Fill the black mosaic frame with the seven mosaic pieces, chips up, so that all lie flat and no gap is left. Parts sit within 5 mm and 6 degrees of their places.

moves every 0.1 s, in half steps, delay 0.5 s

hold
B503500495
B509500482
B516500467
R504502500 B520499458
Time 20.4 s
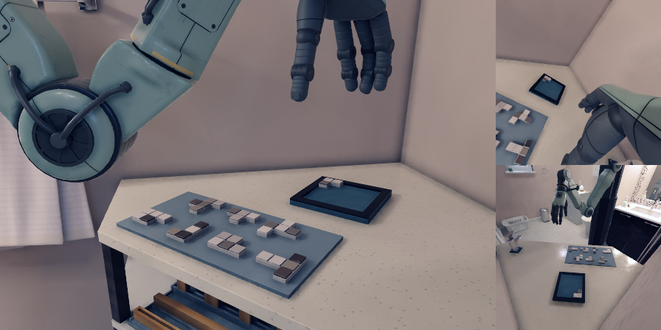C518 R529514374500600500571500571115t519487648i527625649m505626650r484626645e456523347

B521499457
B518499464
B511500479
hold
R495498502
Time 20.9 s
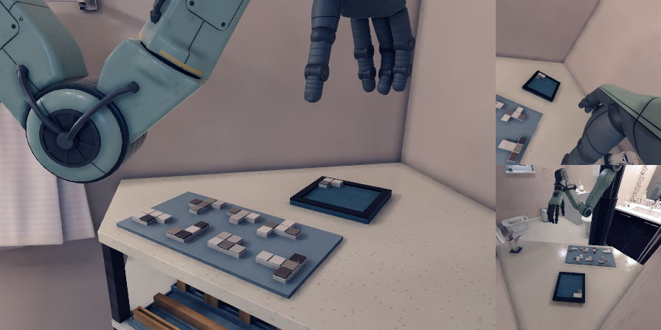C518 R535514368501600500575499566115t519487648i527625649m505626650r484626645e460523346

hold
R500500500
hold
hold
hold
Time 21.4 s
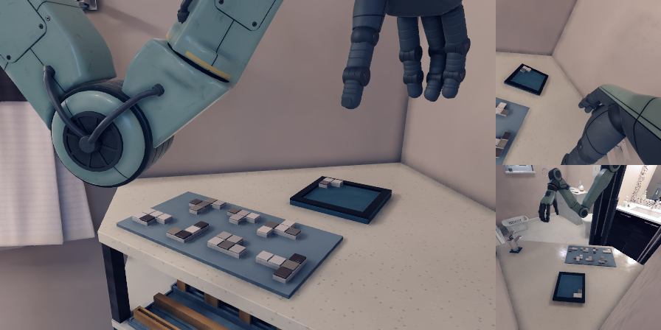C518 R543514358500600500581500559115t519487648i527625649m505626650r484626645e466523343

hold
Rm500499500
Ri498500500m500486501r500492501
Ri495500500m500449484r500462497
Ri494500499m502433456r502429468
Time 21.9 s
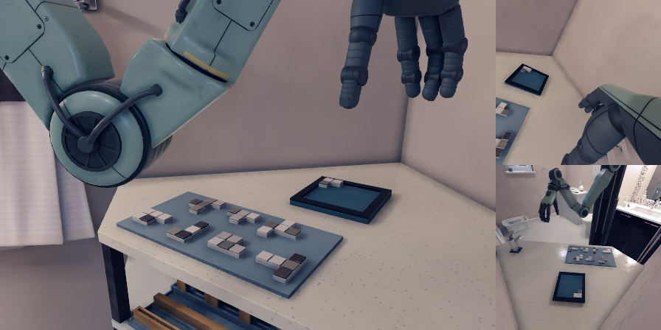C518 R543514359500600500581500559115t519487648i527625649m505626650r484626645e466523343

Ri495500499m503451448r502439444
Rm502481464r504470443
Rr501494468
Rm500499493
Rm500500495
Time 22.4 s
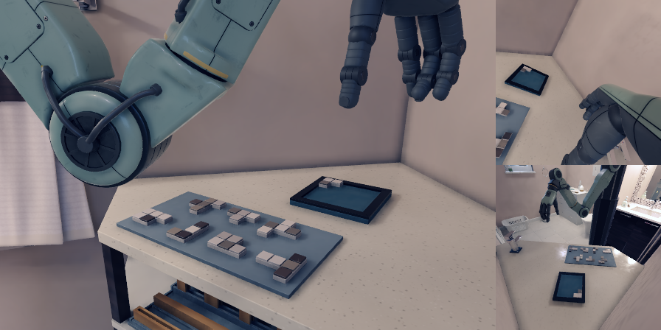C518 R543514359500600500581500559092t519487648i523624649m506571630r482579638e466523343

Rr500500499
hold
hold
hold
R497502503t500503501i500491502
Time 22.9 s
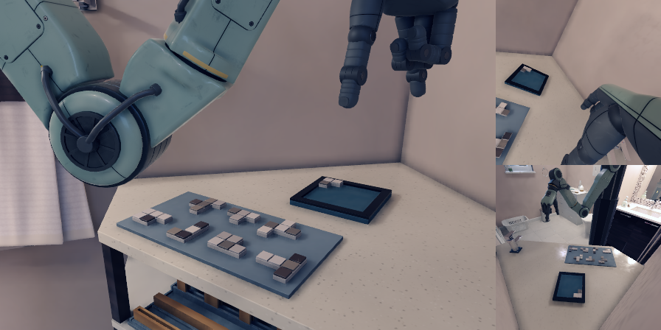C518 R543514359500600500581500559083t520487647i520625648m508552592r486548581e466523343

R491506507t500506501i500487502
R475518520t500509501i500486501
R457530532t500510500i500489500
R439542544t500510500i500490500
R426550554t500510500i500490494
R420556560t500510500i500489488
R417558561500498500500t500509497i501491484
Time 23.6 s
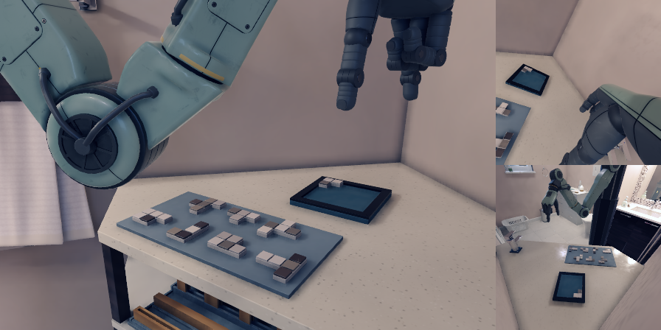C518 R541515360500600500581499559072t520492649i520614650m508552590r486548580e465523343

R417558561500490500500t500510491i501497492
R417558561501480503500t501511484i501497493
R417558561501464503500t502510487i500499500
R417558561500448500500t500508500i501493495m500500498r500500498
R419558562502438501500t499497503i500499498m500500499r501500500
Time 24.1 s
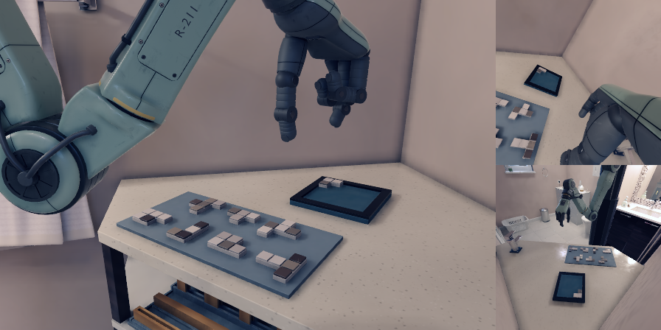C518 R520530375501600500581499559043t520510648i520593637m508552590r486548580e439535351

R420558560501432503500t500500494i500501498r500500501
R420558560501428503500t501499492m500500501r500500501
R419558562502426501500t501501494
R419556562502428501500
R417556561501428503500t500500499
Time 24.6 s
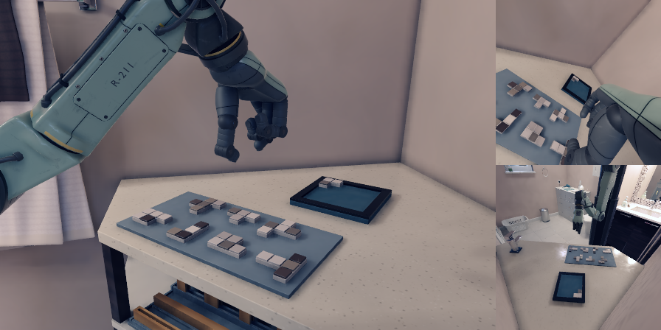C518 R499544390501600499558500581027t521524637i522587631m508553589r486549579e419539351

R417558561501428503500
R419558562504428501500
R421556563504428501500
R422556561501430503500
R431556554501438503500
